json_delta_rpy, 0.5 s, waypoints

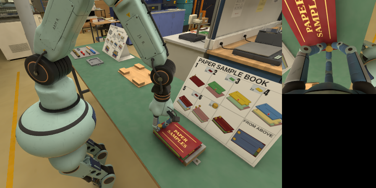R 324 -290 66, 1 0 -100, -85 52 -1, 18, tips 0 -17 147, 15 8 148, -16 8 147. Base. Camera 66 -624 527, 37 73 -58, 88 -47 -2

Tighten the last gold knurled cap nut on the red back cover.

{"arm": {"position": {"x": 0.4, "y": -0.1, "z": 0.5}, "rotation": {"roll": 0.0, "pitch": 0.0, "yaw": -3.1}, "grip": 0.22, "thumb": {"thumb_x": 0.0, "thumb_y": -7.0, "thumb_z": -0.1}, "index": {"index_x": 6.3, "index_y": 3.7, "index_z": -1.0}, "middle": {"middle_x": -5.6, "middle_y": 3.4, "middle_z": -1.1}}, "base": {"forward": -0.5, "left": 0.0, "turn_left": 0.0}}
